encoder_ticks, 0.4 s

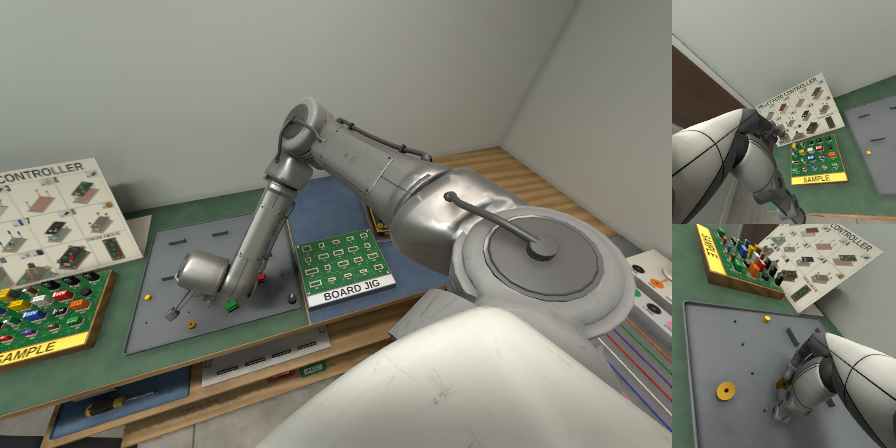R joints 83 28 -117 108 24 -58 117, 574 41 10, 0 0 -100, 96 28 0, 5, tips 17 36 122, 18 67 123, 7 47 79, -11 44 69. L joints 52 73 -16 127 73 -100 54, 579 346 417, 0 0 -100, -100 0 0, 104, tips 9 10 133, 25 -112 135, 6 -113 135, -11 -113 131. Torso joints 823. Base. Head -39 48. Camera 117 -47 639, 51 -42 -75, -63 -77 0
2995,2361,720,3273,2319,1391,3375,5,17,36,122,18,67,123,7,47,79,-11,44,69,2636,2881,1868,3489,2879,911,2662,104,9,10,133,25,-112,135,6,-113,135,-11,-113,131,823,0,0,2048,1601,2598

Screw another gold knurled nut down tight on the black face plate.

2995,2361,720,3273,2319,1391,3376,0,17,43,120,19,59,120,7,47,74,-11,44,65,2636,2881,1868,3489,2879,911,2663,104,9,10,133,25,-112,135,6,-113,135,-11,-113,131,823,0,0,2048,1602,2598
